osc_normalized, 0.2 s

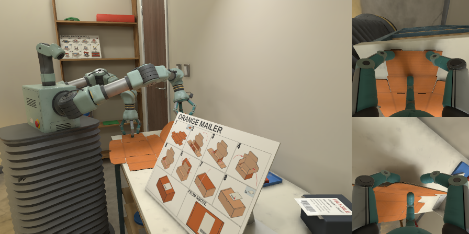R 588 -408 134, -3 -34 -94, -50 -81 31, 46, tips 0 -31 133, 27 16 133, -27 16 133. L 419 -113 17, 0 0 -100, 100 2 0, 75, tips 0 45 147, 40 -23 146, -39 -23 146. Base. Camera -408 -1337 451, 68 69 -23, 71 -71 -2

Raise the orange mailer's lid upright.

[-0.170, 0.091, 0.216, 0.055, 0.056, -0.002, 0.35, 0.000, -0.006, -0.002, 0.000, 0.000, 0.000, 0.000, 0.000, 0.000, 0.000, 0.000, 0.000, 0.000, 0.000, 0.000, -0.07, 0.000, 0.000, 0.000, 0.000, 0.000, 0.000, 0.000, 0.000, 0.000, 0.000, 0.000, 0.000]
